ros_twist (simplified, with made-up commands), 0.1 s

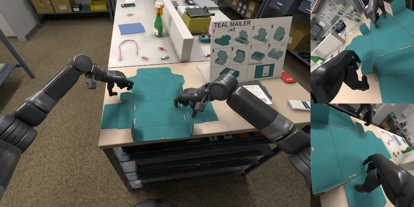R 494 -129 16, 0 0 -100, 67 75 0, 47, tips 11 5 124, 15 90 124, 6 43 74, -10 40 66, -22 39 60. L 587 156 34, 5 -11 -99, -39 91 -13, 29, tips 16 -17 107, 16 -78 107, 6 -44 74, -10 -40 66, -22 -39 60. Base. Head 0 48. Camera 78 1 542, 66 0 -75, 0 -100 0

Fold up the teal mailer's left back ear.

right_twist: {linear: {x: 0.000, y: 0.000, z: 0.000}, angular: {x: 0.00, y: 0.00, z: 0.00}}
right_gripper: {position: 0.045}
right_thumb: {thumb_x: 0.000, thumb_y: 0.000, thumb_z: 0.000}
right_index: {index_x: 0.000, index_y: 0.000, index_z: 0.000}
right_middle: {middle_x: 0.000, middle_y: 0.000, middle_z: 0.000}
right_ring: {ring_x: 0.000, ring_y: 0.000, ring_z: 0.000}
right_little: {little_x: 0.000, little_y: 0.000, little_z: 0.000}
left_twist: {linear: {x: 0.001, y: -0.013, z: -0.070}, angular: {x: -0.17, y: -0.09, z: 0.00}}
left_gripper: {position: 0.029}
left_thumb: {thumb_x: 0.000, thumb_y: 0.000, thumb_z: 0.000}
left_index: {index_x: 0.000, index_y: 0.000, index_z: 0.000}
left_middle: {middle_x: 0.000, middle_y: 0.000, middle_z: 0.000}
left_ring: {ring_x: 0.000, ring_y: 0.000, ring_z: 0.000}
left_little: {little_x: 0.000, little_y: 0.000, little_z: 0.000}
cmd_vel: {linear: {x: 0.000, y: 0.000}, angular: {z: 0.00}}
head: {pan: 0.00, tilt: 0.00}
